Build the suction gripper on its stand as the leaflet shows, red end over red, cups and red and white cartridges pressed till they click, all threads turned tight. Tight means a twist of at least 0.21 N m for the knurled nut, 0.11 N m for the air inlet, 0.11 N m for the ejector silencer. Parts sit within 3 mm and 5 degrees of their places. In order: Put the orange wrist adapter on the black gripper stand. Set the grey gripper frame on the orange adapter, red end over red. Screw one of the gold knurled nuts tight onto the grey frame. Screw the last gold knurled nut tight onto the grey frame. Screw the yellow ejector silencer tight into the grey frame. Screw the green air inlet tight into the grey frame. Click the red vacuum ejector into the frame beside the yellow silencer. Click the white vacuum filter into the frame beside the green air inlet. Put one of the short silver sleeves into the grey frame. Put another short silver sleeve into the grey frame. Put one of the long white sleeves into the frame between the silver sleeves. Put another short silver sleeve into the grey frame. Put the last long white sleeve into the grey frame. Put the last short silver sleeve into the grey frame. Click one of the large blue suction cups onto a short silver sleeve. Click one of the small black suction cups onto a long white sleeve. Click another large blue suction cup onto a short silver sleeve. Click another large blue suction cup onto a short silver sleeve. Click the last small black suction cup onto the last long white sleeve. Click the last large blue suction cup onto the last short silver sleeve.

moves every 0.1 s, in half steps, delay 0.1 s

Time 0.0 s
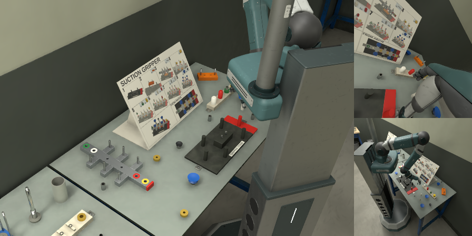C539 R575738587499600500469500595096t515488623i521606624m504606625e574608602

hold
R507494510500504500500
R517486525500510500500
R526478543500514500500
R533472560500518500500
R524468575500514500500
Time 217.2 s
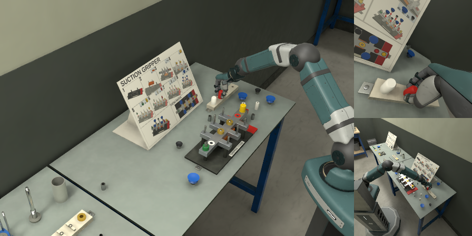C539 R563762627500600500454500589013t516531624i524559626m506560625e613661537

R502478499t502524491i497485494m500488494
R503458493
R507450471500498500500
R512452446
R517454424500496500500t503526490m499487494
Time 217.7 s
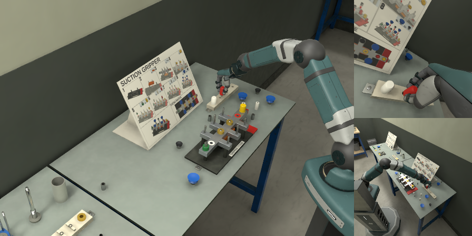C539 R564754622500600500453500588013t515531624i524558626m507560625e615655534

R519454410499496498500t503529488i497483493m498486493
R520456405499494498500
R520458405499494498500
R520458405497494499500
R518458404497494499500
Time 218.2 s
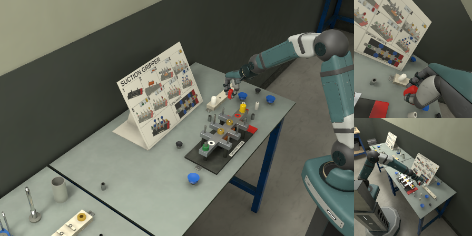C539 R570742598500600501449499586012t515531624i524558626m505559625e622638516

R519462406497494499500
R519470413497494499500
R512496432499494498500
R508524454
R502534477
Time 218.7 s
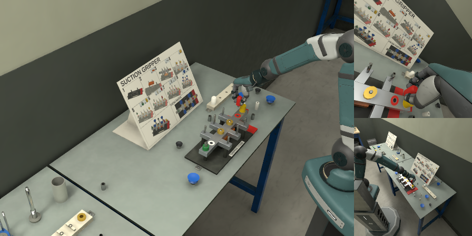C539 R574736576500600501445499583012t515532624i524558626m505559625e631628497

R499528491
R498514497500500500500
R499504498
hold
hold
hold
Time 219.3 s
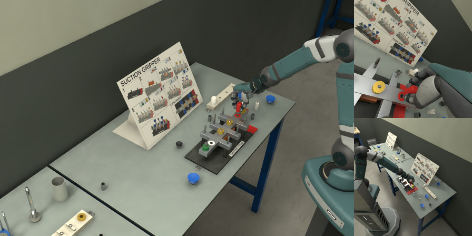C539 R575741574500600500444500583012t515532624i524558626m505559625e630628499

R500504500
R499510498
R499512498
R500512500
R500510500
R500510500
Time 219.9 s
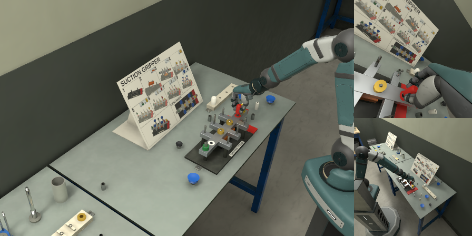C539 R574743574500600500444500583012t515532624i524558626m505559625e629629500

R500512500
R500512500
R500512500
R500510500
R500510500
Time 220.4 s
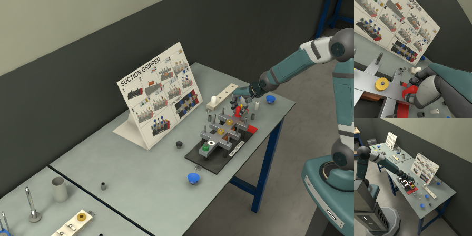C539 R574746574500600500444500583012t515532624i524558626m505559625e627630502

R500510500
R500512500
hold
R498500501500500500500
hold
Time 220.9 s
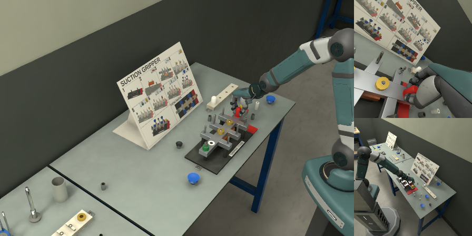C539 R574747574500600500444499583012t515531624i524558626m505559625e627630502

hold
R500502500
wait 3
R500506500t504534484i496480491m500484492
R500512500t504535483i496479490m500483492
R500516500t504536483
R500520500499500498500m502481490
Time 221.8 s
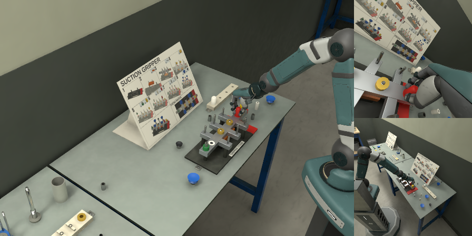C539 R574747574499600501444499583009t514533623i526554625m503559625e627630502

R504524502t506535483i500480491m503482491
R506524501
R508524502
R507526503
hold
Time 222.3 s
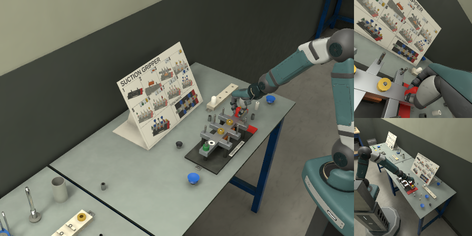C539 R573748574499600501444499583011t515532624i518557625m502558624e626631503

hold
R507512500t503526490i502484494m502487494
R507500500t500508498i501496499m501497499
R506500501t499499500i499501500m500501500
Rt498497500i498503500m499503500
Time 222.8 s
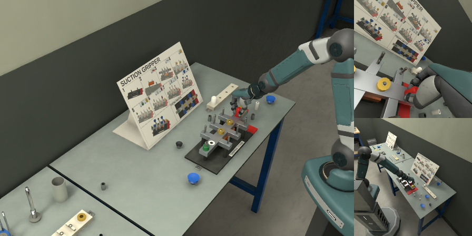C539 R574748574500600500444500583012t517531624i521557625m503558625e627630502

R504500502t498495500i499505500m499505500
Rt498490500i501512500m500513500
Rt499491500i501514499m502511500
Rt500495500i504510499m503507500
R499500498t500499500i504503500m503502500
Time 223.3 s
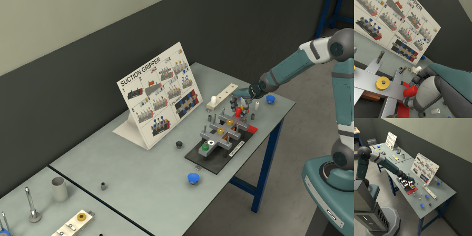C539 R575748574500600500444500583033t515522624i519569625m502570625e627630502

R500500500t500501501m503500501
R500500500
Rt500501500
R499500498
hold
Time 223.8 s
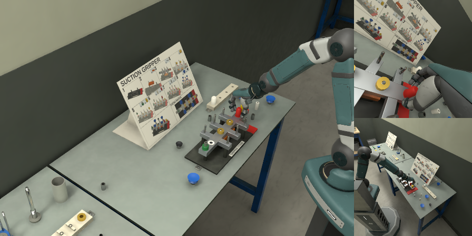C539 R574748574500600500444500583036t515521625i523572625m507572626e627630502

hold
hold
R500482500t500493500i500507500m500508500
R498462501500500500500
R498442501
R494436509
